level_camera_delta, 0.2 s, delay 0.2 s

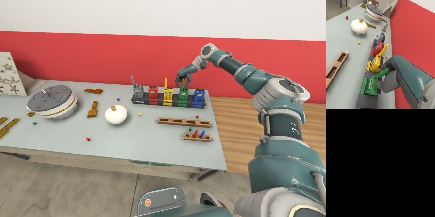R 113 424 527, -4 99 -15, -94 1 33, 13, tips 15 27 124, 15 67 125, 7 43 74, -10 41 66, -22 39 60. Base. Head -9 50. Camera 1377, 0 77 64, 100 0 0

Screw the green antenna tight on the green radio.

R498499499500447500499t500500500i500500500m500500500r500500500l500500500 B500500500
